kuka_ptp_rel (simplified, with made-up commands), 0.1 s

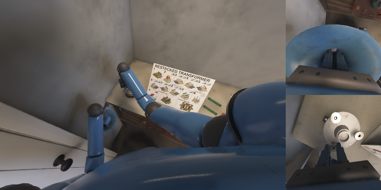R joints -17 34 74 0 -108 -167, 602 -53 109, 0 1 -100, 8 -100 -1, 22. L joints -12 -3 116 0 -113 151, 400 146 53, 0 0 -100, -65 -76 0, 13. Torso joints 706. Base. Head -17 57. Camera 97 -21 798, 52 -16 -84, -30 -96 0

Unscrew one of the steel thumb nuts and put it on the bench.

R: PTP_REL {A1 0.04, A2 0.39, A3 1.95, A4 -0.29, A5 -1.94, A6 0.79}
R: GRIP(0.1)
L: GRIP(18.2)
